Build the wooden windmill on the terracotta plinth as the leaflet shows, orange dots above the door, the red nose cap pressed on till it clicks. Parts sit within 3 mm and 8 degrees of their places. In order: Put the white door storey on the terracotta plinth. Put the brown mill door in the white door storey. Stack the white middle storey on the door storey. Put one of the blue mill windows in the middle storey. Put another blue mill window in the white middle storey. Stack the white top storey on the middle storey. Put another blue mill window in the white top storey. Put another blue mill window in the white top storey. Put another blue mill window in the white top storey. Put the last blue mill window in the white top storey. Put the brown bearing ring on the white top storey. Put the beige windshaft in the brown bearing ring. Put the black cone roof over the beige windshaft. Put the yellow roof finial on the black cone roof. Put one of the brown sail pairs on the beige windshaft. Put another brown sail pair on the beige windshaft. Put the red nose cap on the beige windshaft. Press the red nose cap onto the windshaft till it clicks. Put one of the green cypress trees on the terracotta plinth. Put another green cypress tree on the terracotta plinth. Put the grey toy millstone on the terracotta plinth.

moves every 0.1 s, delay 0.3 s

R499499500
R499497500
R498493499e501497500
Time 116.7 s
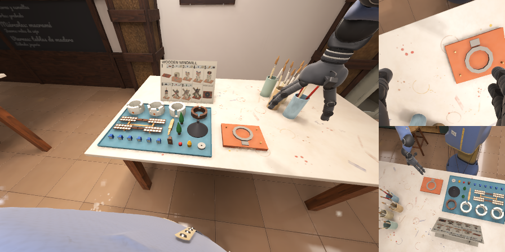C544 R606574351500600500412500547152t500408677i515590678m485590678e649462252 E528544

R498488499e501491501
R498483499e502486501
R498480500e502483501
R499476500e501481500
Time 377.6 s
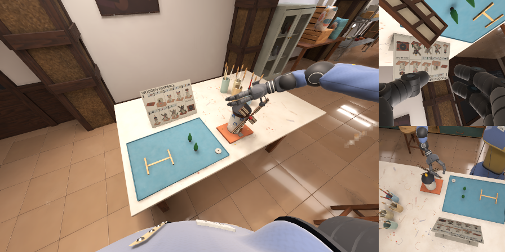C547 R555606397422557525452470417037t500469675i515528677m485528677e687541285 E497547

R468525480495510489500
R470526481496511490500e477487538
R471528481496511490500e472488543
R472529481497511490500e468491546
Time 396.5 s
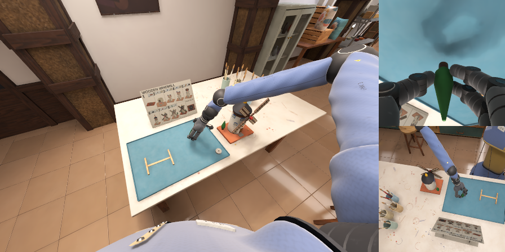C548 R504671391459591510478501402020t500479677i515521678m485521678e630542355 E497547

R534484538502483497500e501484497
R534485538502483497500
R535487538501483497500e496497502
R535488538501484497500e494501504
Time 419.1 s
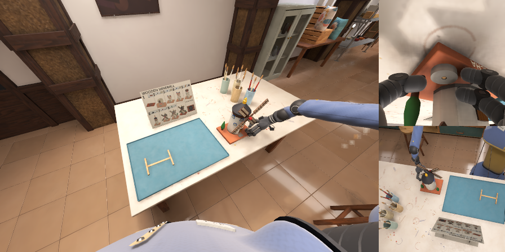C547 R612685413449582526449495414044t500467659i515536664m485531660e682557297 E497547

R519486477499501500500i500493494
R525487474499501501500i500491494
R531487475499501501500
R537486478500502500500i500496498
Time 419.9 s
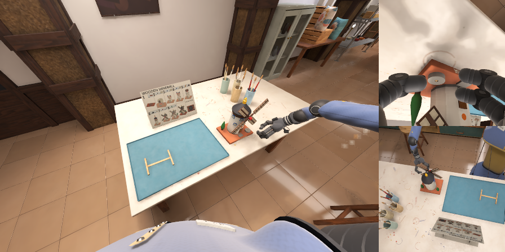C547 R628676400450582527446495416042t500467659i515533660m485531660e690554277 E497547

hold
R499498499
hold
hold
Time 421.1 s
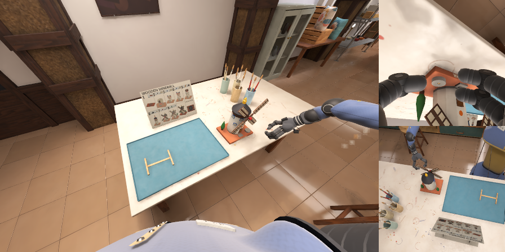C547 R637672396449582526448495415042t500467659i515532660m485531660e691554271 E497547

done
